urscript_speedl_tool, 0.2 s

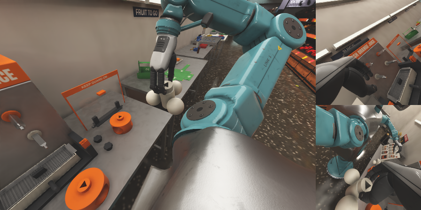R 27 171 310, 15 97 19, -55 25 -80, 36, tips 15 22 124, 24 73 125, 6 73 125. L -446 282 -80, -26 82 51, 38 57 -72, 24, tips 15 -27 125, 24 -66 125, 7 -66 125. Base. Head -65 39. Camera 594, 0 63 77, 100 0 0

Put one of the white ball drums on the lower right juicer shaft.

speedl(in_tool([0.000, 0.000, 0.000, 0.00, 0.00, 0.00]), a=5) # right
rq_move(198) # right
set_thumb([0.000, 0.000, 0.000]) # right
set_index([0.000, 0.000, 0.000]) # right
set_middle([0.000, 0.000, 0.000]) # right
speedl(in_tool([0.000, 0.000, 0.000, 0.00, 0.00, 0.00]), a=5) # left
rq_move(193) # left
set_thumb([0.000, 0.000, 0.000]) # left
set_index([0.000, 0.000, 0.000]) # left
set_middle([0.000, 0.000, 0.000]) # left
set_base([0.026, 0.112, -0.31])
set_head([0.00, 0.00])
